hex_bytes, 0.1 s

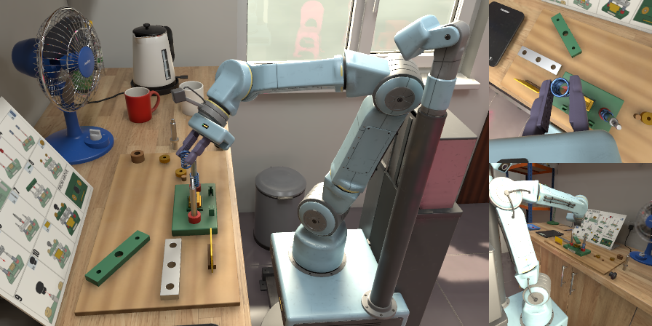R -120 478 770, -59 63 -51, -66 -1 75, 21. Base. Camera 664, 1 54 84, 100 -1 0

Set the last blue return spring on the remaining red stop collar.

8047D18188227FE7E5CAC800800800
